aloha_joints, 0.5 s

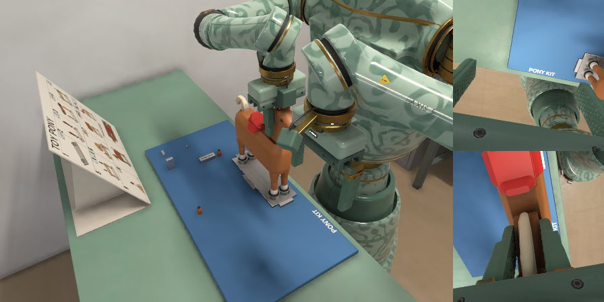R joints 97 2 -76 99 -138 131 140, 392 56 219, 0 0 -100, -100 2 0, 26. L joints 101 54 -72 114 149 -136 -69, 445 254 253, 0 0 -100, -2 -100 0, 110. Torso joints 283. Base. Camera 740 539 657, -32 -70 -64, -87 48 -8
[1.762, 0.946, -1.264, 1.982, 2.607, -2.373, -1.209, 1.00, 1.702, 0.038, -1.324, 1.720, -2.402, 2.288, 2.436, 0.23, 0.283, 0.000, 0.000, 0.000]

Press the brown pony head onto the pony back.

[1.763, 0.945, -1.265, 1.979, 2.609, -2.374, -1.209, 1.00, 1.671, 0.036, -1.326, 1.728, -2.447, 2.301, 2.429, 0.14, 0.282, 0.000, 0.000, 0.000]
